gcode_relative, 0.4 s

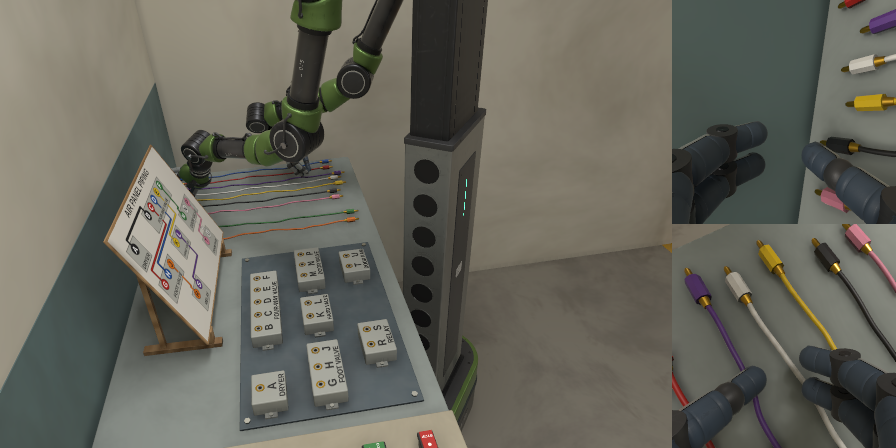R 415 -130 46, -56 -2 -83, -18 98 10, 22, tips 0 -20 145, 12 19 146, -12 19 146. L 669 221 91, 86 11 -50, -41 -44 -80, 23, tips 0 20 145, 12 -19 147, -12 -19 147. Base. Camera -508 1140 822, 45 -71 -54, -86 -51 -6

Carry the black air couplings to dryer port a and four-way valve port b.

T1 G91 G1 X-60.4 Y9.9 Z7.2 A3.3 B11.0 C23.7 S21.8
T2 G91 G1 X11.4 Y-9.0 Z-11.7 A-16.2 B-3.6 C17.8 S22.9
